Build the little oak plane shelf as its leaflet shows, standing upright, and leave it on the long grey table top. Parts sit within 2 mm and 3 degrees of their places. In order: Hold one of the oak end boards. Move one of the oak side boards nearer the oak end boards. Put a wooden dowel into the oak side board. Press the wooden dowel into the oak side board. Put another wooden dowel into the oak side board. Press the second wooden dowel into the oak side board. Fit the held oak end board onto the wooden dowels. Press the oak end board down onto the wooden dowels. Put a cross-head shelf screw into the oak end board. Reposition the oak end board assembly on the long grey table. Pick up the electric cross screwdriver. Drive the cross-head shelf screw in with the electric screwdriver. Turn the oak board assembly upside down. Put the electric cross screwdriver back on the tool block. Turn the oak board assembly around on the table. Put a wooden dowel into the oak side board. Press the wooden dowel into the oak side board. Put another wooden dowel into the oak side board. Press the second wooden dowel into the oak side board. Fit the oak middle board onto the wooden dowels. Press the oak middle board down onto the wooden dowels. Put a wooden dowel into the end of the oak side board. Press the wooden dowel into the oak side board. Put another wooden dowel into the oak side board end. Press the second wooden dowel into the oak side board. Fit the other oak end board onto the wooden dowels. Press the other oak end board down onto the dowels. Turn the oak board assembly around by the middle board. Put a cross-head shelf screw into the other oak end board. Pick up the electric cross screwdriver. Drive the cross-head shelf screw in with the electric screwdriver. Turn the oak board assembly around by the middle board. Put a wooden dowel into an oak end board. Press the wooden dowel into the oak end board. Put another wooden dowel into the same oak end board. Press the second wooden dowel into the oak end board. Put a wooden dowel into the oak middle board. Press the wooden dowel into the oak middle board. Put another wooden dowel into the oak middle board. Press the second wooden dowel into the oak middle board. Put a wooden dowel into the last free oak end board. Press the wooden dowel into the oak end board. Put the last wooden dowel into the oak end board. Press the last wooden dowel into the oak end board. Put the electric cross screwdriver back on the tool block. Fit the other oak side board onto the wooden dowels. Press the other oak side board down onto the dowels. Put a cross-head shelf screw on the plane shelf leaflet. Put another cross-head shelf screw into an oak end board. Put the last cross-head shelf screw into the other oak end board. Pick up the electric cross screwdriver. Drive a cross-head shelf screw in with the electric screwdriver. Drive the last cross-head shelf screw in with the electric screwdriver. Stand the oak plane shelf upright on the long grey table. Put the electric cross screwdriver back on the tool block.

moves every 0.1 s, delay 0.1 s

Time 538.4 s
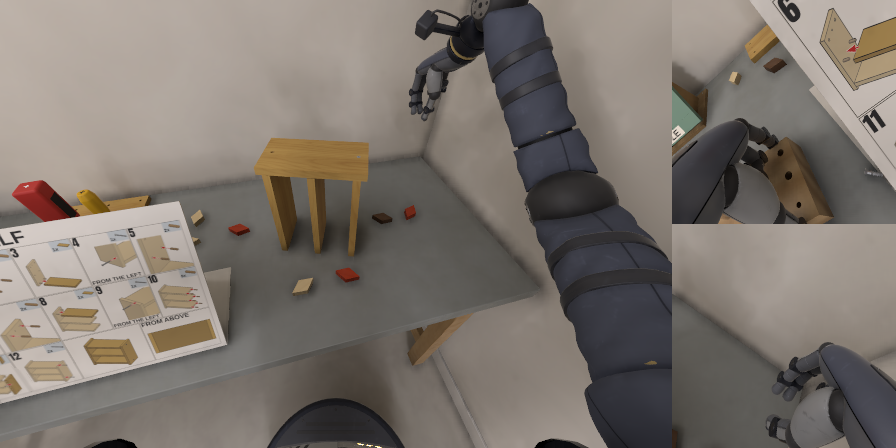C547 R550557392500600500476500597021t515529624i523564626m506565625r490540566l478539560e582557312 L317624272501600500522500402062t515506625i515403625m507456564r490458557l478459551e371549194 E500547

Lm500499499r500499499
hold
Lt499489502i500512502
Lt500496501i500504501
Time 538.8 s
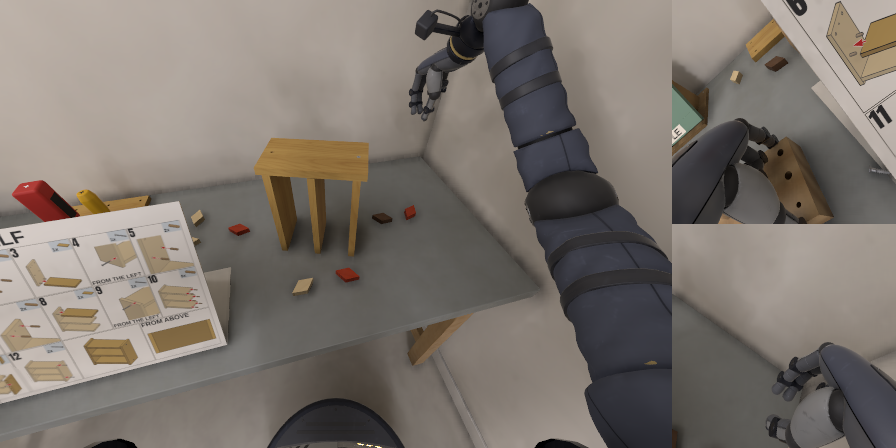C547 R550557392500600500476500597021t515529624i523564626m506565625r490540566l478539560e582557312 L317625272501600500522500402062t515506625i515403625m506455563r490457556l478459551e371549195 E500547

Lt500501500i500499500m500501501r500501500
Lt500502499i500498500
Lt500502499i500498500
Li500498500
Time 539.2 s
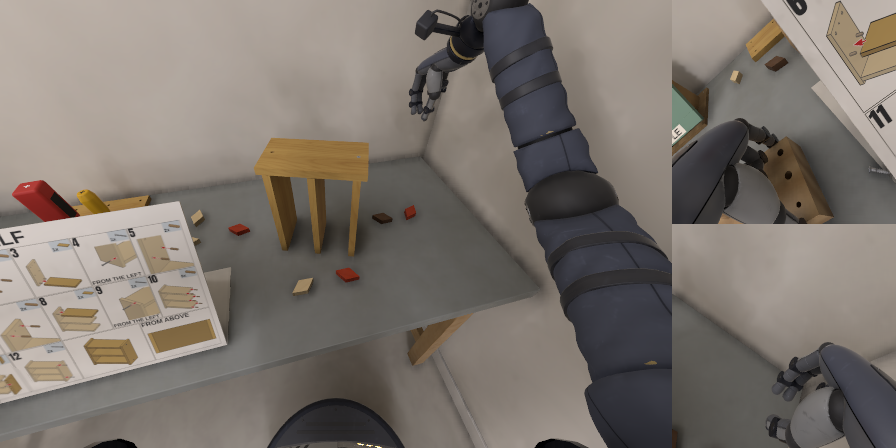C547 R550557392500600500476500597021t515529624i523564626m506565625r490540566l478539560e582557312 L317625272501600500522500402067t516509624i516399625m507455563r490458556l478459551e371549194 E500547

Lt500501500i500496499m500501504r500500503l500501501
Lt500502500i500497499m500501507r500501503l501502505
Li500498499m500501507r500501507l500501504
Lm500500506l500501503
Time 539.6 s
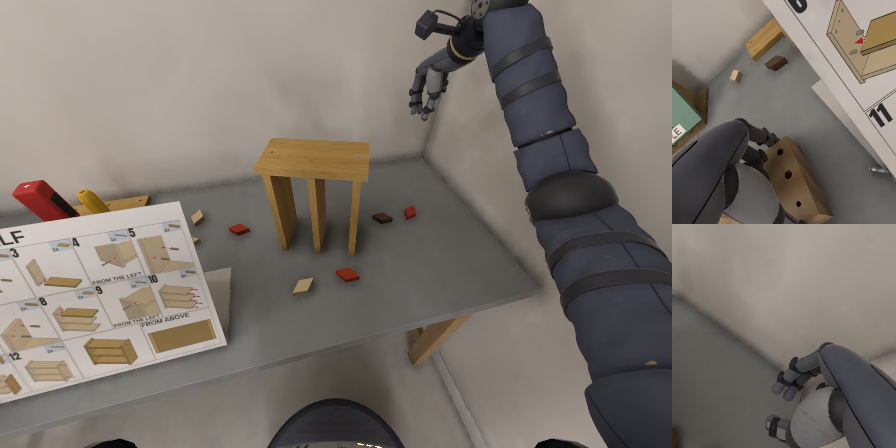C547 R550557392500600500476500597021t515529624i523564626m506565625r490540566l478539560e582557312 L317625271501600500522500402070t516510624i516394624m507457567r490459558l478460553e371549195 E500547

Lm500500504r500500503l500500502
Li500499500r500500502
Lr500500502l501500502
hold
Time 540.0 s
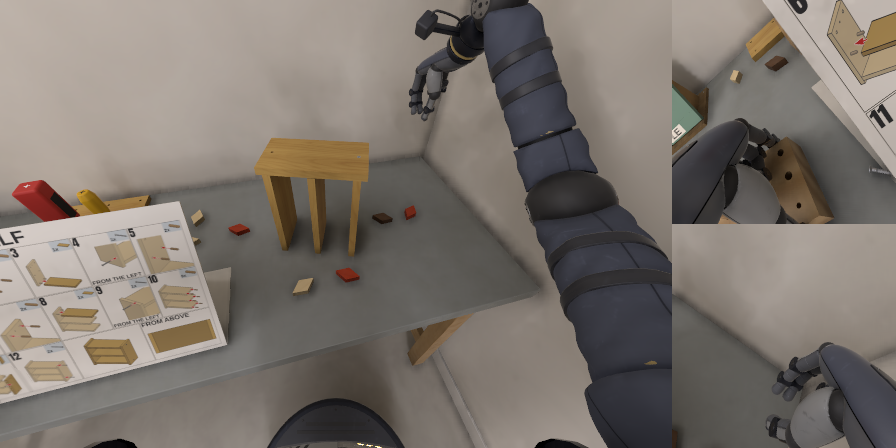C547 R550557392500600500476500597021t515529624i523564626m506565625r490540566l478539560e582557312 L317625272501600500522500402070t516512623i516395624m506457573r490459563l478460556e371549195 E500547

Lr500500502l500500502
hold
Lm500500501
Ll501500501
